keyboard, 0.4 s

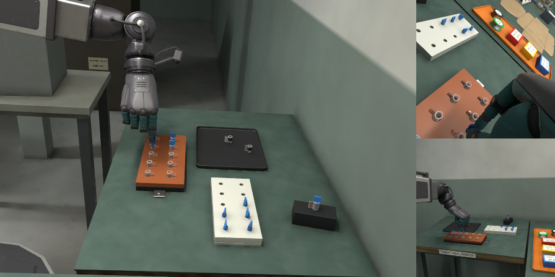R -107 416 797, 0 100 8, 16 8 -98, 0, tips 23 38 123, 21 54 120, 6 29 74, -7 27 66, -18 29 66. Base. Camera 495, 3 46 89, 100 -7 0

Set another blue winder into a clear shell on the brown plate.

> a1 f1 w1
